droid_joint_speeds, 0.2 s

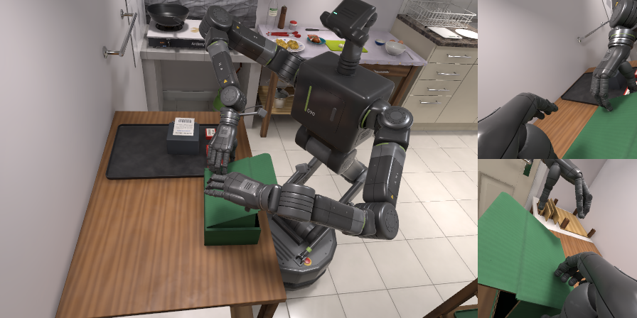R joints 128 37 -129 122 53 -30 82, 466 -49 117, 5 22 -97, 85 50 16, 62, tips 15 9 124, 21 87 126, 4 84 125, -13 85 122, -28 87 109. L joints 70 29 -35 77 97 -77 -30, 576 97 193, -3 -42 -91, -38 84 -38, 96, tips 15 10 124, 21 -101 126, 4 -105 125, -13 -103 122, -28 -102 103. Torso joints 235. Base. Camera 934 473 801, -52 -53 -68, -77 63 10

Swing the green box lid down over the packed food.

[-0.01, 0.00, 0.00, -0.01, 0.00, 0.00, 0.00, 0.37, 0.000, 0.000, 0.000, 0.000, 0.000, 0.000, 0.000, 0.000, 0.000, 0.000, 0.000, 0.000, 0.000, 0.000, 0.000, -0.03, 0.04, 0.02, 0.12, -0.03, 0.06, 0.12, 0.00, 0.000, 0.000, 0.000, 0.000, -0.007, -0.002, 0.000, 0.000, 0.000, 0.000, -0.007, 0.000, 0.000, 0.000, 0.000, 0.002, 0.000, 0.000, 0.00]
